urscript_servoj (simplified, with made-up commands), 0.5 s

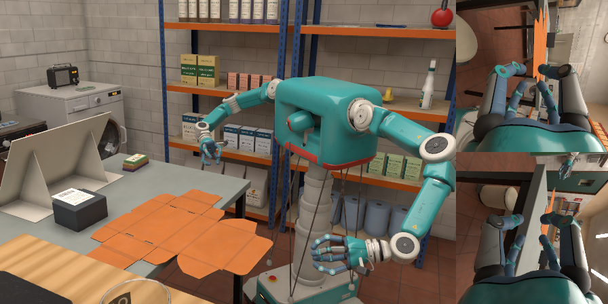R joints 25 69 -42 104 142 -45 -46, 409 -219 829, 13 93 -34, 72 15 68, 40, tips 0 -27 123, 26 0 123, 0 27 123, -26 0 123. L joints 21 89 -62 75 32 53 -92, 462 546 833, 77 -59 -24, 54 42 73, 30, tips 0 22 123, 22 0 123, 0 -22 123, -21 0 123. Torso joints 376. Base. Camera 1059 1201 1424, -43 -84 -34, -89 45 2
right: servoj([0.4315, 1.1978, -0.7413, 1.8189, 2.4774, -0.7801, -0.8072])
right: rq_move(174)
right: set_thumb([0.000, -0.027, 0.123])
right: set_index([0.026, 0.000, 0.123])
right: set_middle([0.000, 0.027, 0.123])
right: set_ring([-0.026, 0.000, 0.123])
left: servoj([0.3709, 1.5619, -1.0835, 1.3113, 0.5547, 0.9209, -1.6096])
left: rq_move(194)
left: set_thumb([0.000, 0.022, 0.123])
left: set_index([0.022, 0.000, 0.123])
left: set_middle([0.000, -0.022, 0.123])
left: set_ring([-0.021, 0.000, 0.123])
set_torso([0.376])
set_base([0.000, 0.000, 0.0000])

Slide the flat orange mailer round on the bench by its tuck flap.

right: servoj([0.4322, 1.1982, -0.7421, 1.8192, 2.4768, -0.7799, -0.8055])
right: rq_move(173)
right: set_index([0.027, 0.000, 0.123])
right: set_ring([-0.027, 0.000, 0.123])
left: servoj([0.3760, 1.5586, -1.0835, 1.3085, 0.5500, 0.9169, -1.6065])
left: rq_move(195)
left: set_index([0.021, 0.000, 0.123])
left: set_middle([0.000, -0.021, 0.123])
set_base([0.000, 0.003, -0.0623])
